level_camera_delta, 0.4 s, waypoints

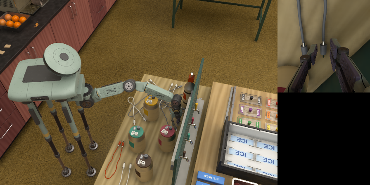R 221 1774 1248, 2 99 -13, 98 1 21, 27. Base. Camera 1822, -3 75 67, 100 4 0

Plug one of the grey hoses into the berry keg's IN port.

R501530494500499500499 B500500500
